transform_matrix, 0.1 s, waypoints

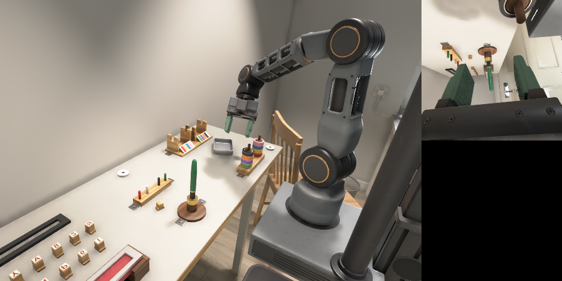R 345 -20 158, -9 56 -82, -99 -17 -1, 58. Base. Camera 46 704 494, 43 -79 -44, -86 -51 7
matrix: 0.141 -0.986 -0.091 0.345 -0.808 -0.167 0.565 -0.020 -0.572 -0.006 -0.820 0.158; gripper: 0.058
base: 0.000 0.000 0.000

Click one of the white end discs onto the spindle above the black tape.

matrix: 0.051 -0.998 -0.022 0.429 -0.894 -0.055 0.444 0.046 -0.444 -0.003 -0.896 0.168
base: 0.000 0.000 0.001
